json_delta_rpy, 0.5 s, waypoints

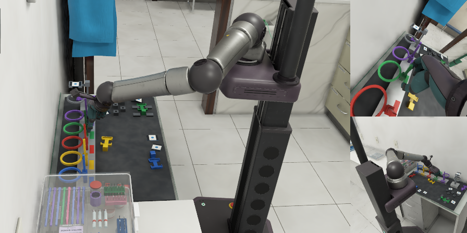R 603 81 880, 22 3 -97, 15 -99 0, 26, tips 15 18 124, 15 75 126, 6 43 73, -10 41 63, -22 39 57. Base. Camera 403 1453 1812, -7 -84 -54, -100 2 9

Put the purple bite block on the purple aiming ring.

{"arm": {"position": {"x": -36.3, "y": -117.8, "z": 4.3}, "rotation": {"roll": -0.4, "pitch": 1.1, "yaw": -2.6}, "grip": 0.26, "thumb": {"thumb_x": 0.1, "thumb_y": 0.1, "thumb_z": 0.0}, "index": {"index_x": 0.0, "index_y": -0.1, "index_z": 0.0}, "middle": {"middle_x": -0.7, "middle_y": -0.1, "middle_z": 1.0}, "ring": {"ring_x": 0.0, "ring_y": -1.3, "ring_z": 2.9}, "little": {"little_x": 1.2, "little_y": -0.1, "little_z": 2.3}}, "base": {"forward": 0.2, "left": 0.0, "turn_left": 0.0}}
